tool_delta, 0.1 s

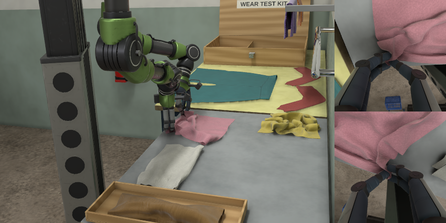R -24 576 1435, 1 100 0, 16 0 -99, 0, tips 0 -10 144, 12 2 145, -12 2 143. L 38 576 1611, 1 100 2, -48 2 -87, 0, tips 0 6 145, 12 -6 147, -12 -6 146. Base. Camera 1405, -2 34 94, 100 5 0

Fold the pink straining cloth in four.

R499503500500500500520t500487500i500518501m500521503 L500497500500500500518t500516500i500484499m500485500 B500500500
